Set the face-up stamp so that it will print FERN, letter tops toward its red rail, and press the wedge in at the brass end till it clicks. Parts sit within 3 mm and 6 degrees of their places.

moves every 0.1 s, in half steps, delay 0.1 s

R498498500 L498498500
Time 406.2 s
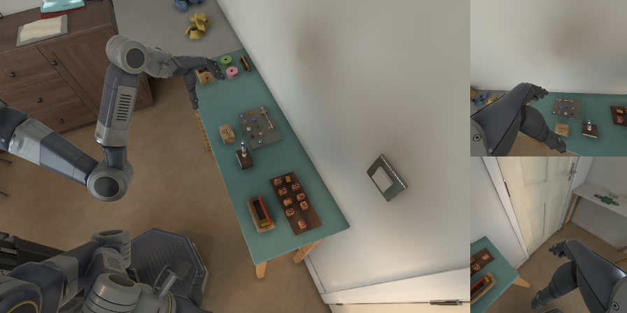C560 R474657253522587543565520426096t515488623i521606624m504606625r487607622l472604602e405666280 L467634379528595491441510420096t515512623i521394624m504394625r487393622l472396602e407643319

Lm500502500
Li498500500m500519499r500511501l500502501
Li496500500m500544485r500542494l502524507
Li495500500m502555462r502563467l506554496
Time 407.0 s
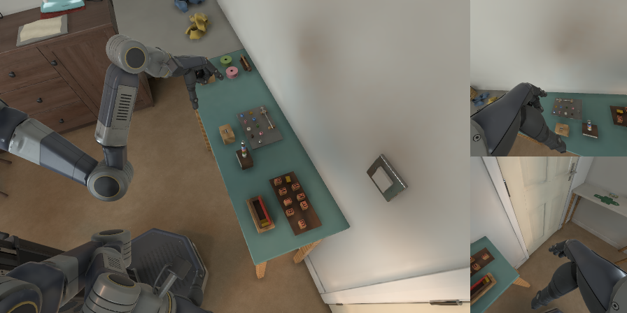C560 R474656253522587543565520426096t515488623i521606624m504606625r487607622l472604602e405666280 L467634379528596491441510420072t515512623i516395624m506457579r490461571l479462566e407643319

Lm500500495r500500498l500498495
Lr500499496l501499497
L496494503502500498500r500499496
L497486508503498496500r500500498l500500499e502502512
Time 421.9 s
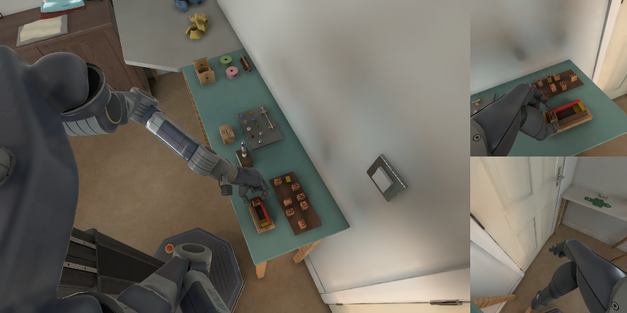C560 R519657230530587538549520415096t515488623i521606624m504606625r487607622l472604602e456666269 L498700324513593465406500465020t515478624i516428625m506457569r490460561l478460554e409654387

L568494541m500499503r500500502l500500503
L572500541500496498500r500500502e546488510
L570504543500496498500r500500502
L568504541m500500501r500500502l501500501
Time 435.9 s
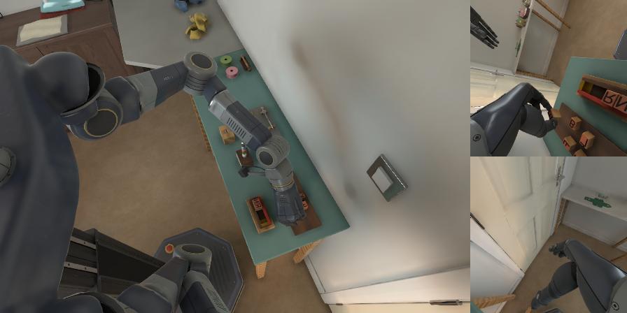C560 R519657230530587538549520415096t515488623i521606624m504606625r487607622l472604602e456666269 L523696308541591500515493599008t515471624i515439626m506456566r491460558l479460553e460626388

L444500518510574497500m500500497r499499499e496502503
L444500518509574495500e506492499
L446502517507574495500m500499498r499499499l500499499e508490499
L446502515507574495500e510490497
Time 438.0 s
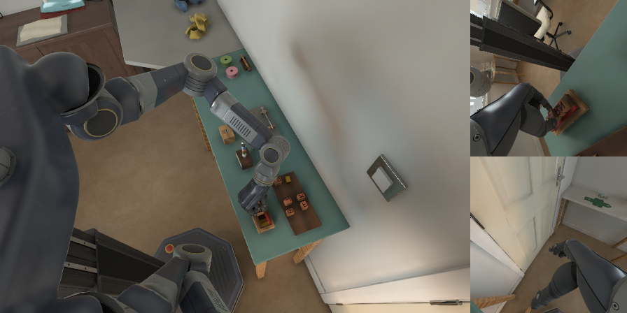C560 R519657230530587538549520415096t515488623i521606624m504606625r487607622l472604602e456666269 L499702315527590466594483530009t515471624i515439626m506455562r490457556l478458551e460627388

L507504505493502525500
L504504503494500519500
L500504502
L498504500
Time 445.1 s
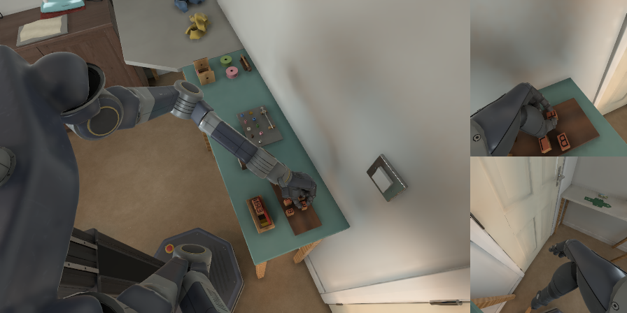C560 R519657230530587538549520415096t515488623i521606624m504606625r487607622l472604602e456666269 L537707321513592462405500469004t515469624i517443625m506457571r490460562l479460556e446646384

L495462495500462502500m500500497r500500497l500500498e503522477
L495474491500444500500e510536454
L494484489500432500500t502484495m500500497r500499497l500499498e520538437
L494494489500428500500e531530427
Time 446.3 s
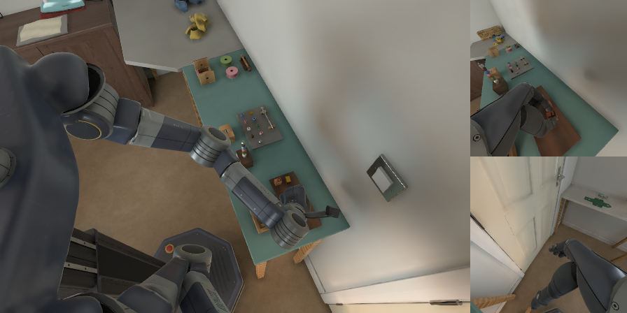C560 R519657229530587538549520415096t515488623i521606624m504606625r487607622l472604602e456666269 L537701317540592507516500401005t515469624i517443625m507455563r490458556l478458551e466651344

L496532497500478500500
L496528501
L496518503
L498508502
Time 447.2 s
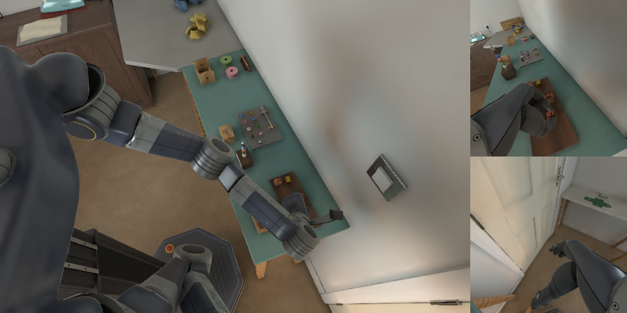C560 R519657229530587538549520415096t515488623i521606624m504606625r487607622l472604602e456666269 L536708317538592513531500405005t515469624i517443625m507455562r490458556l478458551e469649334

Lt499500500i500501500
L498498502498500502500t500501500i500498500
Lt500503500i500497500
L498498500500500498500t500503500i500496500
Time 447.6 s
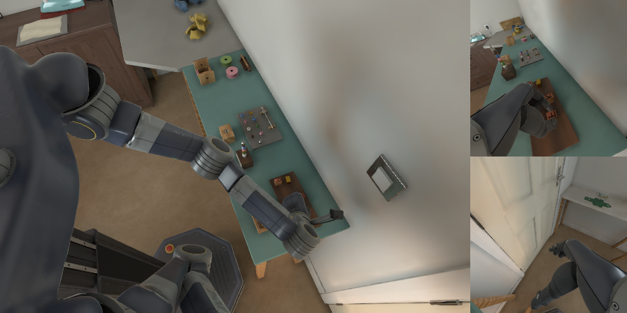C560 R519657229530587538549520415096t515488623i521606624m504606625r487607622l472604602e456666269 L536708317537592512531500405008t515470624i517441626m507455562r490458556l478458551e469649334

Lt500506500i499492500m500500502r500501502l500501501
L498488500500502500500t500503500m500503504r501503503l501502505
L498472502500504500500i499495500m500501506r500501506l500501504
L497468504500520500500m500500506r500501504l501502504
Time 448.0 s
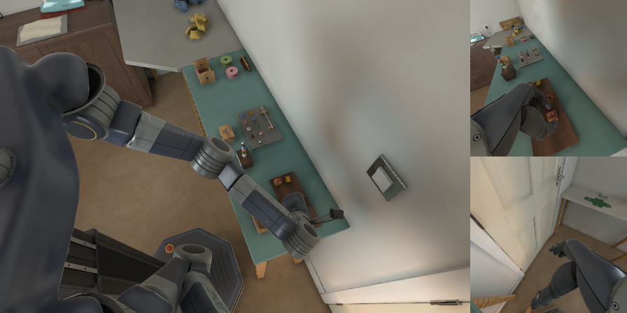C560 R519657229530587538549520415096t515488623i521606624m504606625r487607622l472604602e456666269 L537707317538592512530500405015t515475624i516433625m507456565r490460558l478460554e469649334

L495476511500546500500i499499500m500500506l501501504
L494486513500562500500m500500502r500500502l501501504e463526584
L494490513500566498500m500500502r500500502e457522586
L494492513500568498500m500500502r500500502e451518583
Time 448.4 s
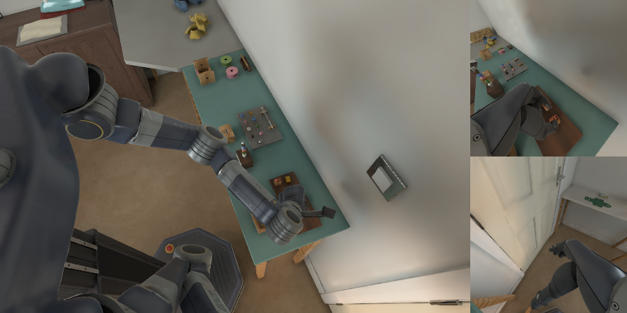C560 R519657229530587538549520415096t515488623i521606624m504606625r487607622l472604602e456666269 L536702318540592498495500400016t515475624i515432626m507456571r490460563l479461558e464653347

L495494511500568500500r500500502l500500501e448514578
L495494511500566500500m500500502r500500502e447506574
L497494510500566500500r500500502e449498573
L497494510500568498500e453488571
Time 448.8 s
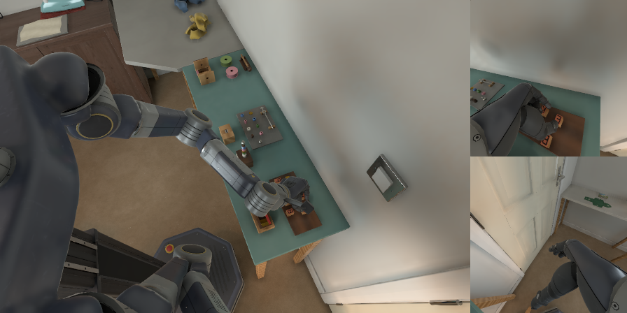C560 R519657230530587538549520415096t515488623i521606624m504606625r487607622l472604602e456666269 L535701320533592478447499415016t515475624i515432626m507457573r490460565l479461560e452656365

L498494512500568498500e461478570
L497494510500562500500e476468564
L499496508500554500500e491462556
L501496506500542500500e500462542
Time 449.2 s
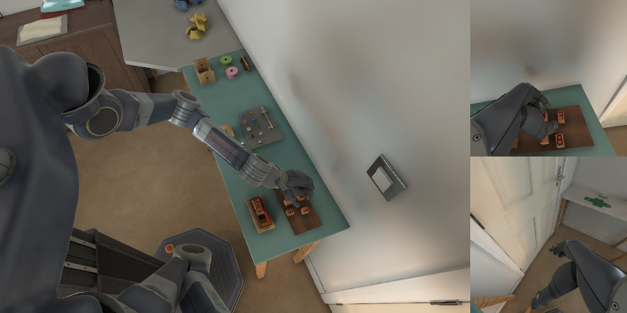C560 R519657230530587538549520415096t515488623i521606624m504606625r487607622l472604602e456666269 L534700322520592465413500451016t515475624i515432626m507457574r490460566l479461560e444652379

L501496506500530500500
L498498502500518500500
L498498500
hold
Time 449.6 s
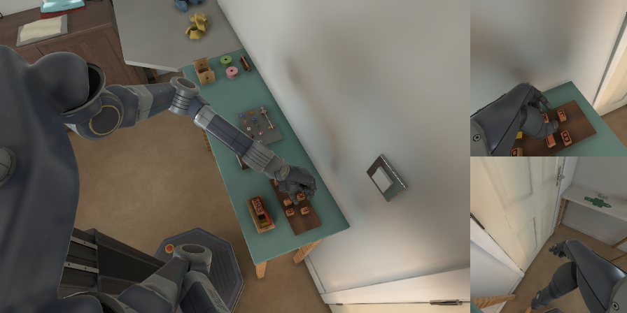C560 R519657230530587538549520415096t515488623i521606624m504606625r487607622l472604602e456666269 L534700322512592462405500469016t515475624i515432626m507457574r490460566l479461560e444645386

hold
hold
L503506490500502500500
L507514479500506500500
L511522474500508500500
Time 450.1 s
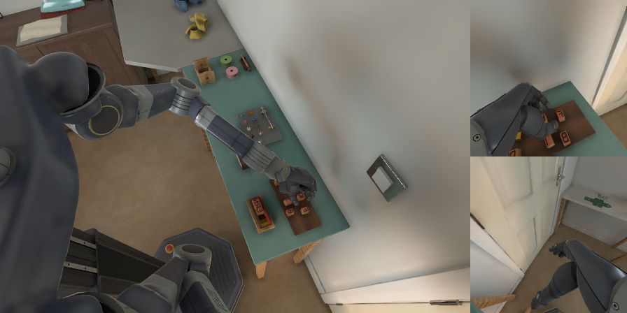C560 R519657230530587538549520415096t515488623i521606624m504606625r487607622l472604602e456666269 L535701321512592462405500470016t515475624i515432626m507457574r490460566l479461560e445645386

L513526474500506500500
L508524483
L499520494e505504493
L498516500
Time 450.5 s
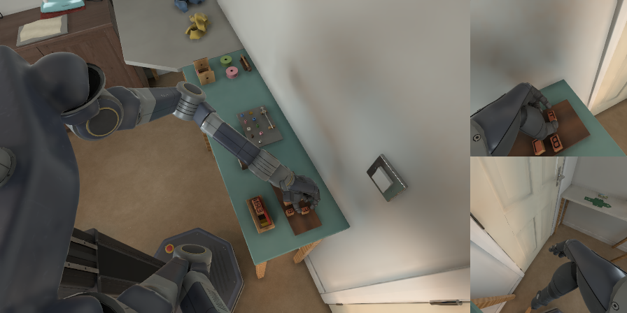C560 R519657230530587538549520415096t515488623i521606624m504606625r487607622l472604602e456666269 L537706317510592462404499473016t515475624i515432626m507457574r490460566l479461560e448647382

L498510500
L498504500
hold
hold
Lt500497500i500505500
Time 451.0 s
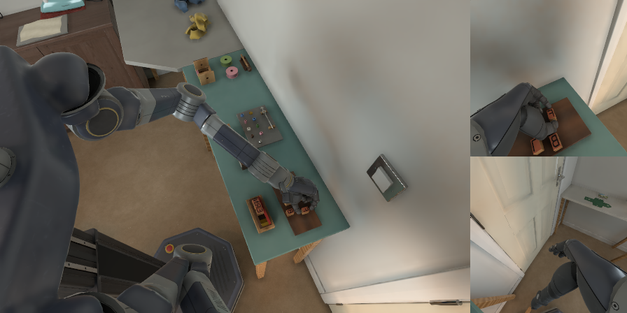C560 R519657230530587538549520415096t515488623i521606624m504606625r487607622l472604602e456666269 L537708317510592462404500473016t515475624i515432626m507457574r490460566l479461560e448647382

Lt500496500
Lt500496500i500506500
Lt500496500i501506500
Lt500501500i500502499
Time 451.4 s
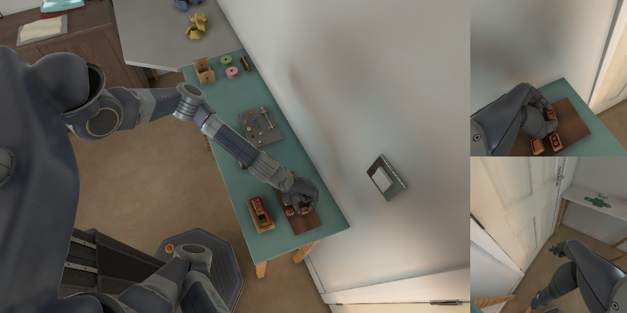C560 R519657230530587538549520415096t515488623i521606624m504606625r487607622l472604602e456666269 L537708317510592462404500473010t515472624i515437626m507457574r490460566l479461560e448647382

Lt500494499i501507498m500500499r500500499l500500499
Lt501487496i502513495m500500497r500500497l501500497
Lt502482495i503516495
L498496498m500500497r500500497l501499497
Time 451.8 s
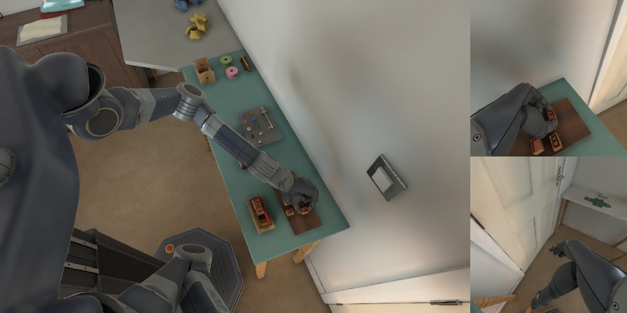C560 R519657230530587538549520415096t515488623i521606624m504606625r487607622l472604602e456666269 L537708317510592462404500473008t515471624i516439625m507456572r490460564l479461558e448647382

L498476498t502483495m500500497r500500497l501500497
L494454499500500498500i502516494m500500497r500500497l500500498
L471442496501500496500m500500497r500500497l500500498e483492520
L442444492503498492500e460506519
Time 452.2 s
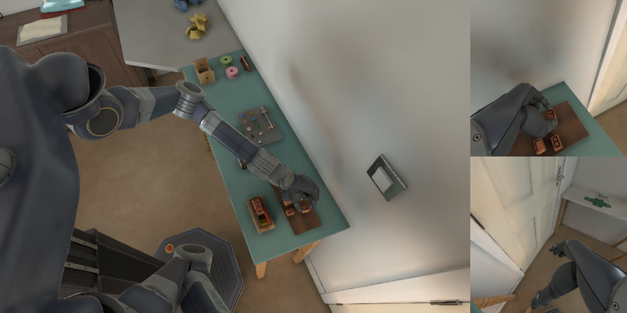C560 R519657230530587538549520415096t515488623i521606624m504606625r487607622l472604602e456666269 L535700317512592462404501473008t515470624i516439625m507456568r490460560l479461554e447646384

L418466487504496487500m500500497r500499497l500499498e435528511
L403490483504496485500e415544499
L399500481504496485500m500500497l500499498e408544494
L401500483506496485500e412532494
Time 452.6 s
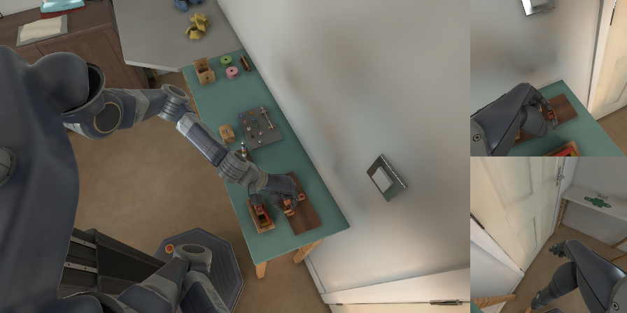C560 R519657230530587538549520415096t515488623i521606624m504606625r487607622l472604602e456666269 L518696314521591465405511471008t515471624i516439625m507456565r490459558l479460552e434651386

L415506483504496487500m500499498r500499499l500499499e431518495
L433512485503498492500
L458518491503498496500
L481522494502500498500r499499499
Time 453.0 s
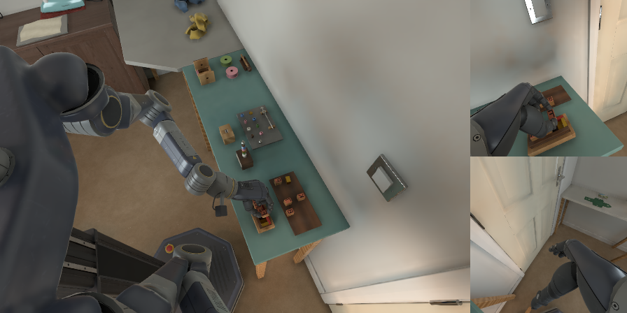C560 R519657230530587538549520415096t515488623i521606624m504606625r487607622l472604602e456666269 L502698311531590469408521468009t515471624i516439625m507455563r490459557l478459551e418656385

L492516497
hold
hold
hold
L500502500
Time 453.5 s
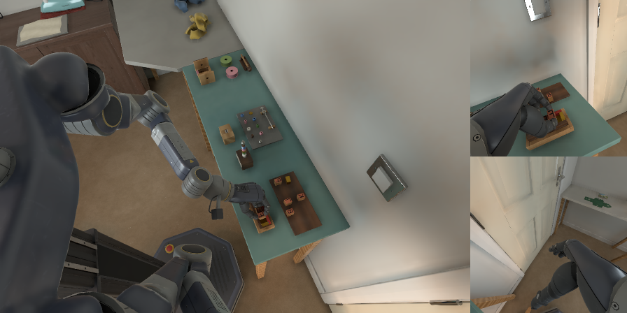C560 R519657230530587538549520415096t515488623i521606624m504606625r487607622l472604602e456666269 L501700311531590469407521468009t515471624i516439625m507455563r490458556l478459551e417656385

L500506502500496500500
L501508504
L498508502500498500500
L496506501
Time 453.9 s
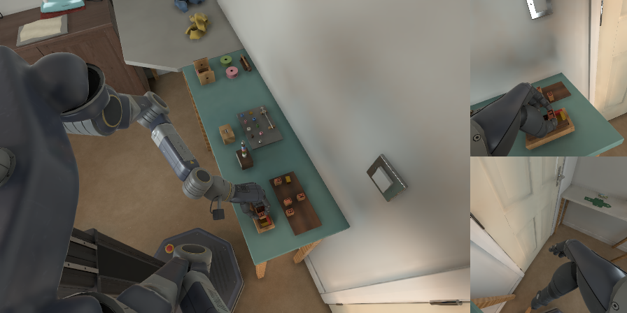C560 R519657230530587538549520415096t515488623i521606624m504606625r487607622l472604602e456666269 L501701312531590469408521467009t515471624i516439625m507455563r490458556l478459551e417657384

L494504499498500502500
L494502501497500506500
L500502502494500517500
L506504503493500523500
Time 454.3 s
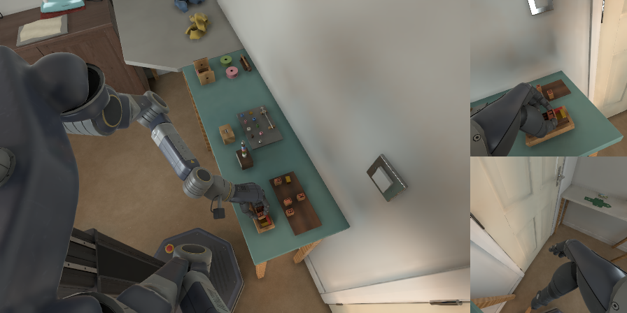C560 R519657230530587538549520415096t515488623i521606624m504606625r487607622l472604602e456666269 L501702312526591467407514466008t515470624i515439625m507455563r490458556l478459551e417656385

L507506505493500525500
L504506503494500519500
L502504500497500508500
L500502500
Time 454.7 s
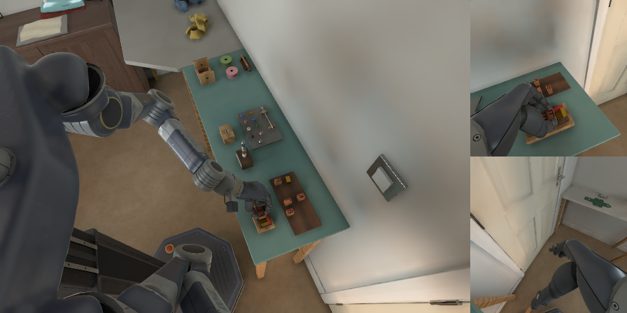C560 R519657230530587538549520415096t515488623i521606624m504606625r487607622l472604602e456666269 L502704313513592463406500466008t515470624i515439625m507455563r490458556l478459551e421655385

hold
hold
Lt501491498i501509498
Lt500499500i500501500
Lt500501500i500499500
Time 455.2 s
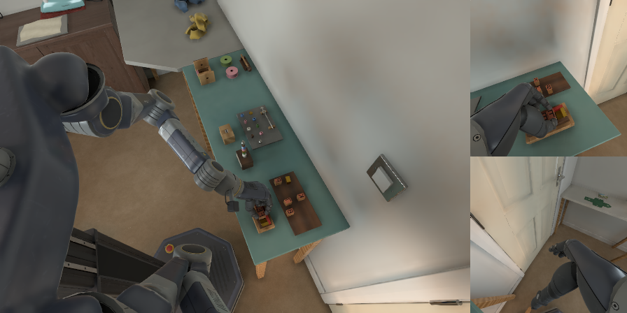C560 R519657230530587538549520415096t515488623i521606624m504606625r487607622l472604602e456666269 L502704313513592463406500466009t515471624i515438626m507455563r490458556l478459551e421655385

Lt500503500i500498500
Lt500503500i500497500
L498496498t500507500i500492500m500500502r500501502l500501502
L500478500500496500500t500505500m500501505r500501504l500501503
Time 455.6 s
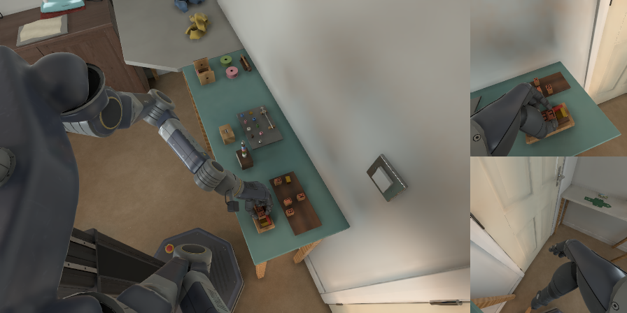C560 R519657230530587538549520415096t515488623i521606624m504606625r487607622l472604602e456666269 L502704313513592463406500466016t515475624i515434626m507455563r490458556l478459552e421655385

L503464506500490500500m499500506
L513470522500468500500i500498500m499500506r500501506l501501505
L524486541500442500500m500500506
L531498548500430500500m500501504r500500504l501501504e490550425
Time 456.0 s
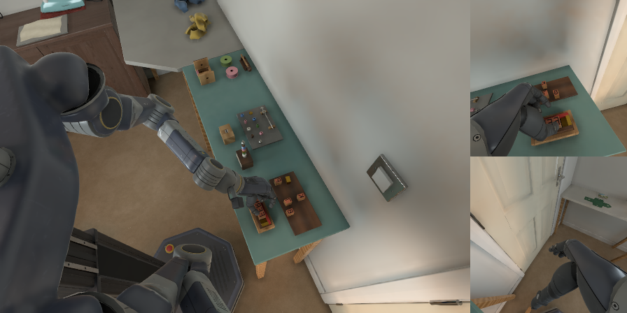C560 R519657230530587538549520415096t515488623i521606624m504606625r487607622l472604602e456666269 L504698317519592466414500450021t515478624i515428626m506456570r490460562l478460556e421658382

L531502548500430500500m500501503r500500502e501548415
L531504548502432500500r500500502l500500502e508542410
L528506547502434500500m500500501e524530422
L526508547502434502500e557506458
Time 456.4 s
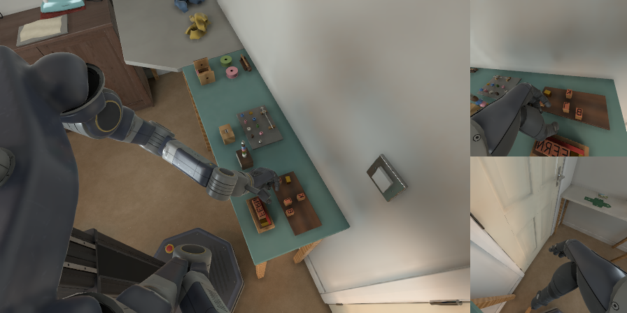C560 R519657230530587538549520415096t515488623i521606624m504606625r487607622l472604602e456666269 L513699329535592482456499410021t515479624i515428626m506457574r490460566l478461560e422669361

L527508549502432502500e583488485
L530502542502436498500e584482491
L527500535500446498500e571480490
L518500526500460500500
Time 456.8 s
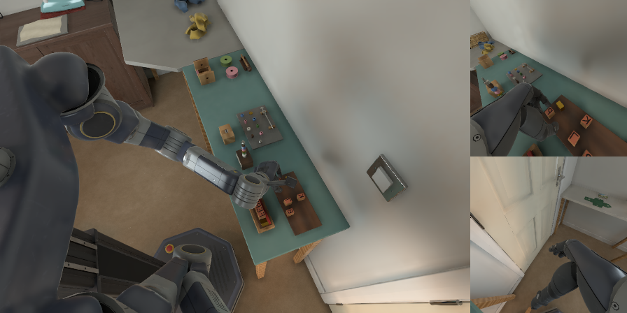C560 R519657230530587538549520415096t515488623i521606624m504606625r487607622l472604602e456666269 L519700339539592499497500400021t515479624i515428626m506457574r490460566l478461560e435667358

L510500517500472500500
L505498509500486500500
L501498504500496500500
hold
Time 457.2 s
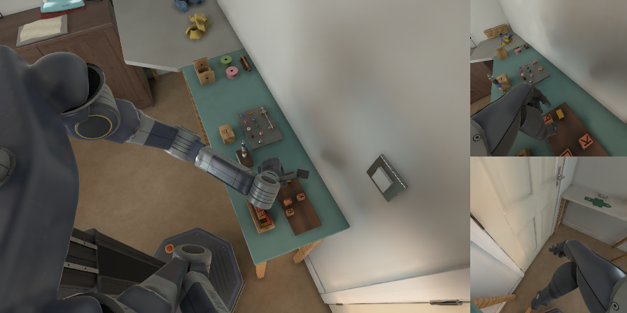C560 R519657229530587538549520415096t515488623i521606624m504606625r487607622l472604602e456666269 L521700342538592506515500401021t515479624i515428626m506457574r490460566l478461560e443664357

hold
L508506503
L517514506
L521522507
L519528508
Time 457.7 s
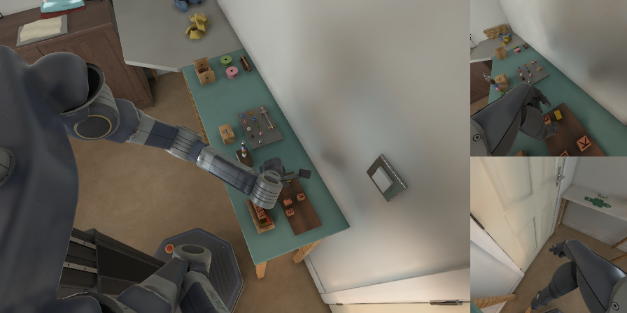C560 R519657230530587538549520415096t515488623i521606624m504606625r487607622l472604602e456666269 L524703343538592506515500401021t515479624i515428626m506457574r490460566l478461560e445664356

L513524504
L502520502
L498514500
L498508500
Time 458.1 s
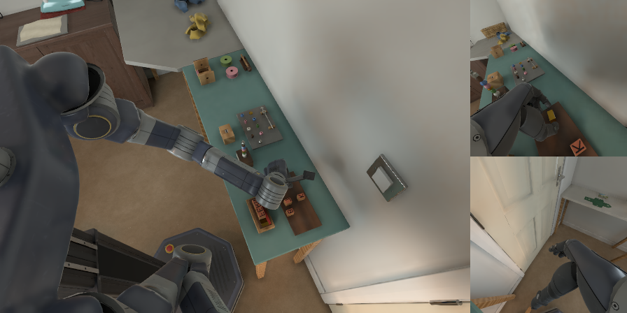C560 R519657230530587538549520415096t515488623i521606624m504606625r487607622l472604602e456666269 L526708344538592506515500401021t515479624i515428626m506457574r490460566l478461560e445664356

L498504500
hold
hold
hold
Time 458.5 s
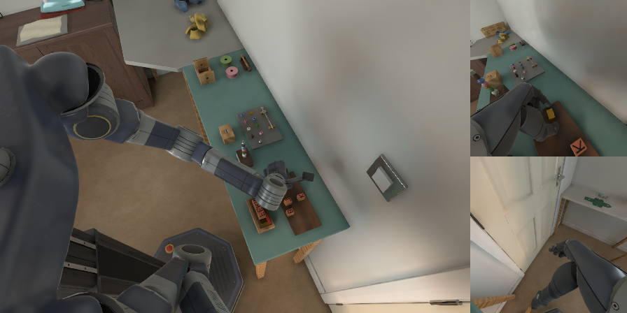C560 R519657230530587538549520415096t515488623i521606624m504606625r487607622l472604602e456666269 L526709344538592506515500401021t515479624i515428626m506457574r490460566l478461560e445664356

Lt500495500i500506500
hold
Li500507499
Lt500496500i500507499
Lt500496500
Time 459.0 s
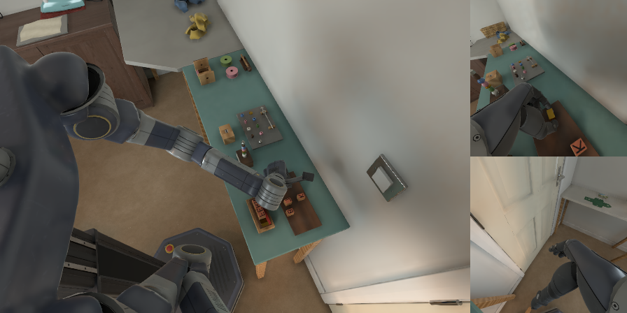C560 R519657230530587538549520415096t515488623i521606624m504606625r487607622l472604602e456666269 L526709344538592505515500401013t515474624i515435625m506457574r490460566l478461560e445664356

Lt500496500i500504500
Lt500498500i500501500
Lt500492498i501508498m500500498r500500498l501500498
Lt501486496i502514495m500500497r500500497
Lt502484495i503516494m500500497r500500497l501500497
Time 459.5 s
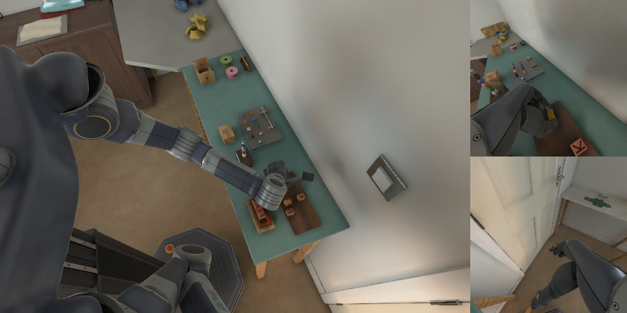C560 R519657230530587538549520415096t515488623i521606624m504606625r487607622l472604602e456666269 L526709344538592505515500401009t515471624i515438625m506457573r490460565l479461559e445664356

L498486500t502483495i503517494m500500497r500500497
L498464500m500500497r500500497l501500497
L492448489502510500500m500500497r500500497e502496514
L480442472506530499500m500500497r500500497l500500498
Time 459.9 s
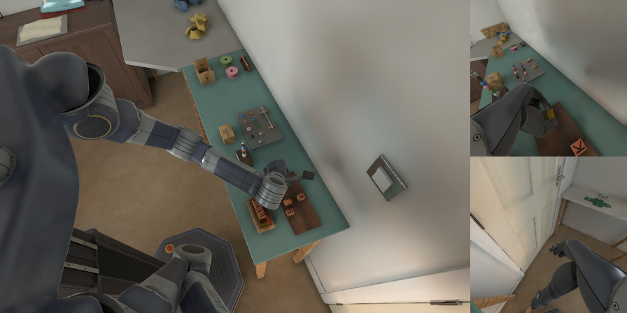C560 R519657230530587538549520415096t515488623i521606624m504606625r487607622l472604602e456666269 L526704344538592505514500401008t515471624i516439625m507456569r490460561l479461555e445663357

L470452458508548499500m500500497r500499497l500500498
L463476448508560499500
L458494443510566499500m500500497r500499498l500499498e427518516
L458498441510568497500e428512520
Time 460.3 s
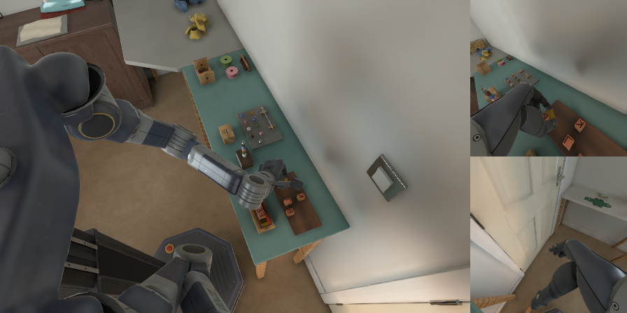C560 R519657230530587538549520415096t515488623i521606624m504606625r487607622l472604602e456666269 L521696336539592497482505402008t515471624i516439625m507456566r490459558l479461553e437666359

L462498439509568495500e437502531
L464498438507566493500m500499498r500499499l500499499e461486554
L462500441507566493500e486466577
L458502441507568493500e505452584
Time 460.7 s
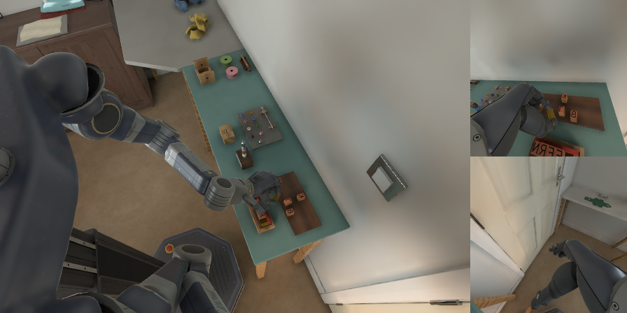C560 R519657230530587538549520415096t515488623i521606624m504606625r487607622l472604602e456666269 L511696320537591483432514428008t515471624i516439625m507456563r490459557l478459552e424664372

L460506445505562493500r499499499l500499499e514450575
L466510454503552496500
L475514467502538498500
L487518482500520498500
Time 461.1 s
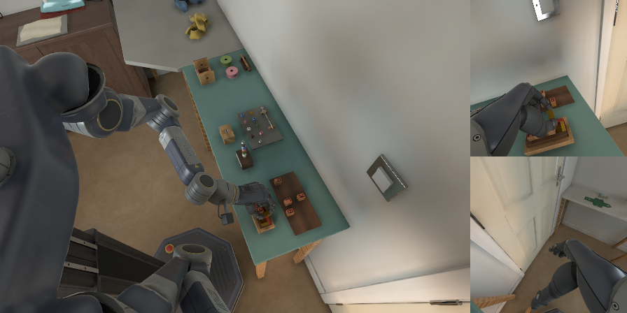C560 R519657230530587538549520415096t515488623i521606624m504606625r487607622l472604602e456666269 L504697310532591472410520461008t515471624i516439625m507455562r490458556l478458551e426657382

L495516493
L498508498500502500500
L498502500
hold
